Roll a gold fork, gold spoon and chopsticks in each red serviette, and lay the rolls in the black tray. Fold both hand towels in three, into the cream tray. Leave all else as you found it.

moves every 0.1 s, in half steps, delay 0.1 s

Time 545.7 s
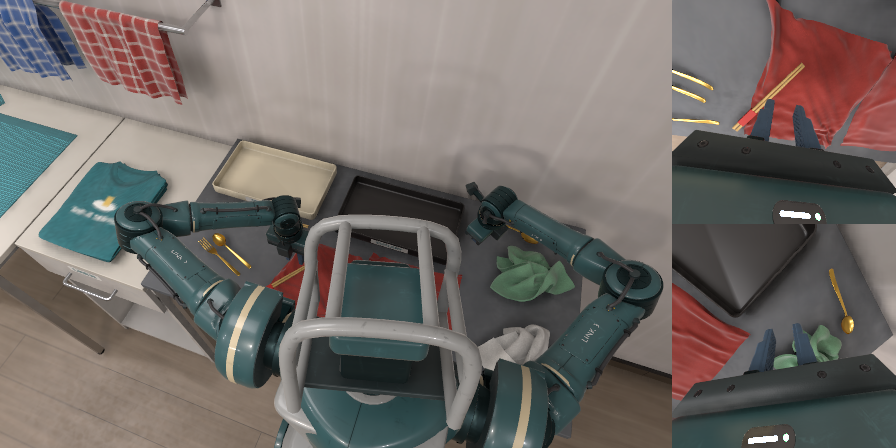C557 R586754406508597523575479563025e619681331 L461761390501600500591500459027e393683365

R571530543506486493500 L446520472500536500503
R569534539506486493500 L448522471500536500500
R564532537506486493500 L452522471500534500500
R559530535504488494500 L456520474501532502500
R554528533504488494500 L459518477501530502504
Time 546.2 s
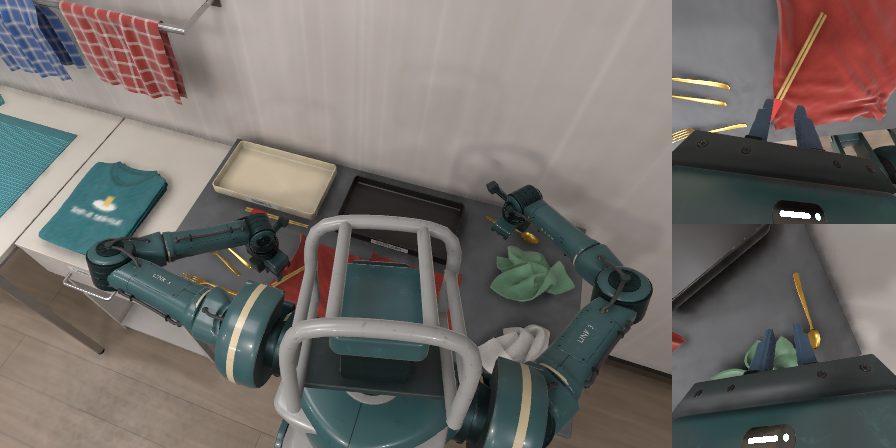C557 R605762418510595529564472572025e619688332 L446766382501600500573499431030e382689348

R545524527504488494500 L465516482500528500500
R537518522504490494500 L473512485500526500500
R520510513 L484506491
L495502498500504500500
hold
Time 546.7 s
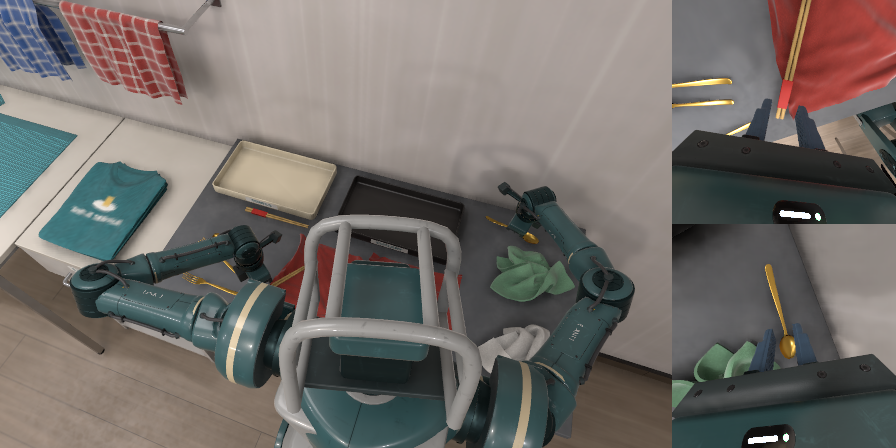C557 R616768424511594532556467576025e615694335 L438770377500600500555500416034e378691337

hold
R509510501491500504495 L503510501500498500495
R516522502481500505493 L505522502500496500493
R514528503479500506500 L507528502
R510530503483500507500 L504530500498498501500
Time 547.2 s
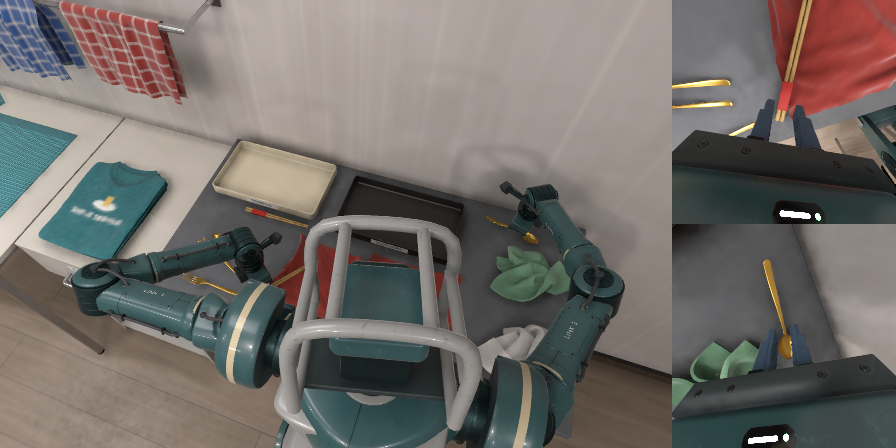C557 R618771425509597524557476579018e608698340 L439773377500600500556500417027e379691340

R507528502491500504500 L502528499
R505528502 L502526499500498500500
R503524503 L500524500
R501520502 L500518500
R501512502 L500510500
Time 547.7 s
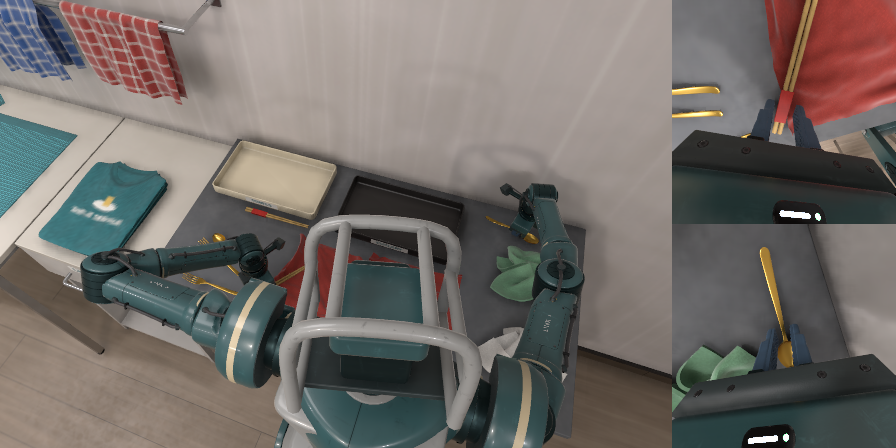C557 R620778425506598518557482580018e600704345 L439779377500600500557500418027e381691344

hold
L500500500
R502500499
hold
hold
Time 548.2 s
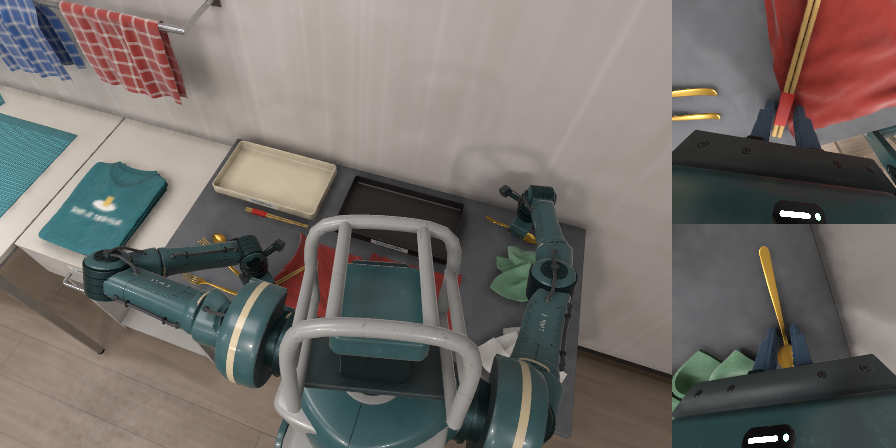C557 R620780425506598518557482580018e598705345 L439781377500600500557500418027e381691345

hold
R501500497
hold
hold
hold
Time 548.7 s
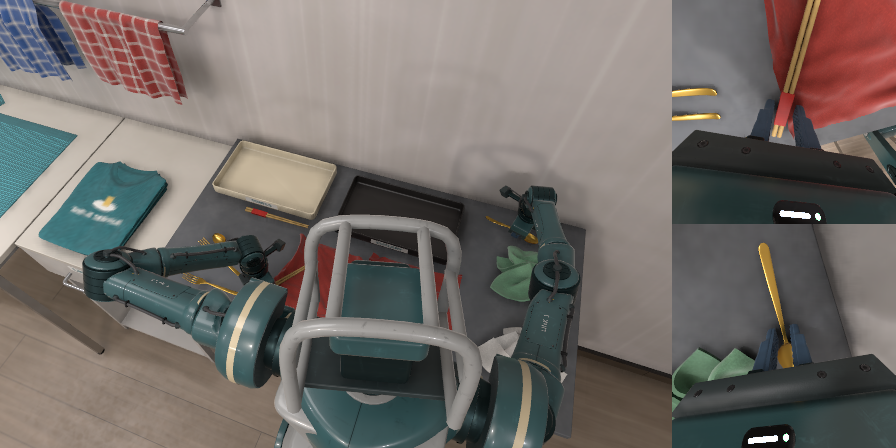C557 R620780425507598518557482580018e599705345 L439781377500600500557500418027e381691345

R498500501500500500494 L500500500500500500494
hold
R500500500500500500495 L500500500500500500494
hold
R500500500500500500497 L500500500500500500494
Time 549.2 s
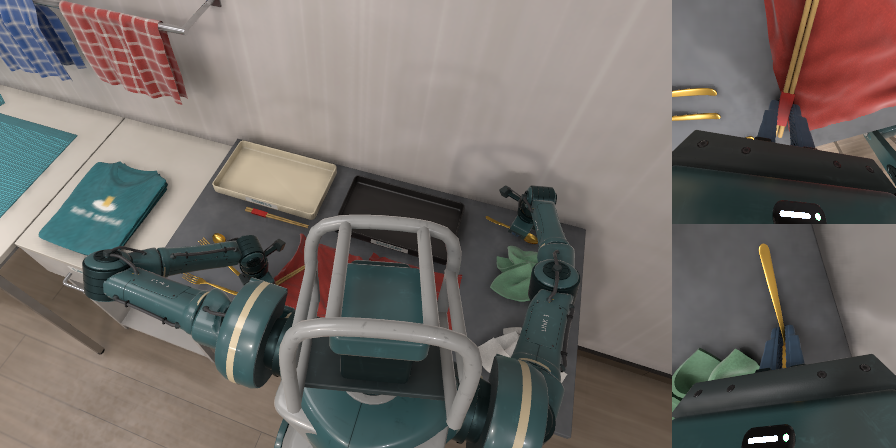C557 R620780425507598518557482580007e599705345 L439781377500600500557500418017e381691345

hold
L500500500500500500494
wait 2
R499486498500500500504 L500486500
R498472494 L500472500
R498462490 L500464500
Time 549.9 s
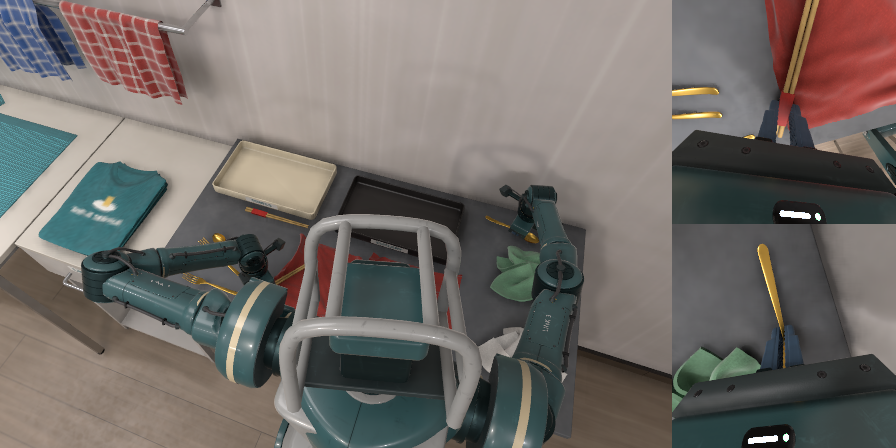C557 R620777425507598518557481580005e603702343 L439778377500600500557500418016e380691343

R496462489 L502466499
R493464488 L510474498500504500500
R492466484500498500500 L522480496500510500500
R487466477498496501500 L542484492500516500500
R483464472498494501500 L558484488500522500500
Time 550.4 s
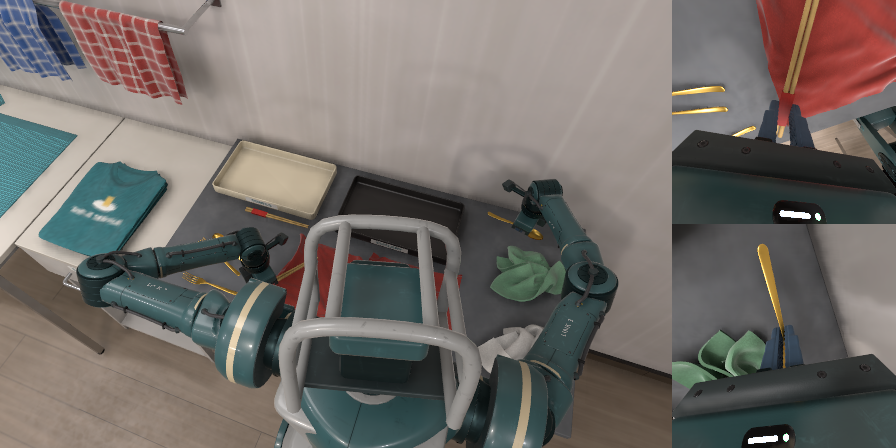C557 R618768421507598518556481581005e611696339 L443771377500600500553500415016e380690342

R477466468500492500500 L573486484500528500500
R475468465500492500500 L584488484500530500500
R473472463497490499500 L590490484500532500500
R471476460497490499500e524468469 L594490482500534500500
R471484458499492498500 L591494479500532500500
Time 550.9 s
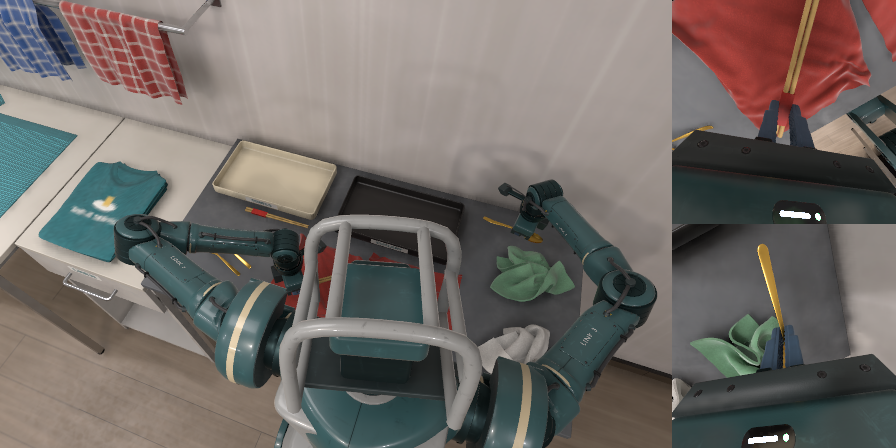C557 R612759412506598518549481585005e620688330 L465768373500600500527500404016e392689364

R470488456499492498500 L587496481500532500500
R465496449497490499500 L587502481499530498500
R462498442497488499500 L588508478499526498500
R457500433497488499500 L594514476500526500500
R454500428497488499500 L596518477500526500500
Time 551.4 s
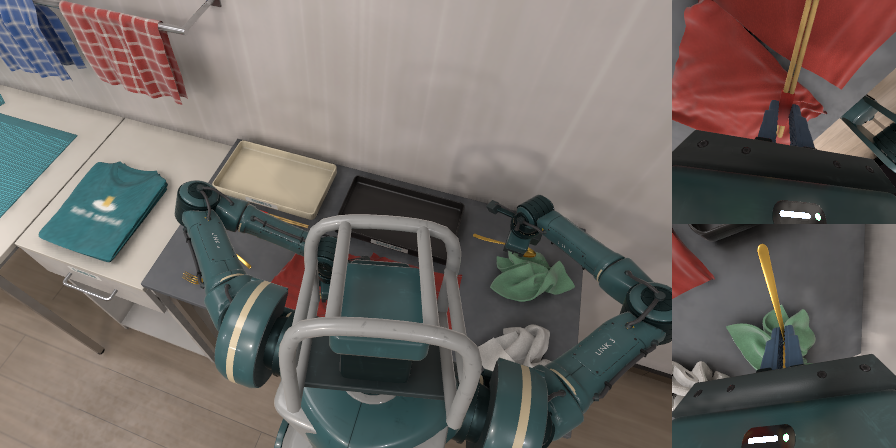C557 R602757397507598518540481589005e627683321 L489768367500600500500500400016e417689385

R451500425499488498500 L596522477500526500500
R453502428500488500500 L590522478501526497500e605516521
R461502438497490499500 L576518479501524497500
R471500453497492499500 L558514484500520500500
R482498475e500492496 L531508492500512500500
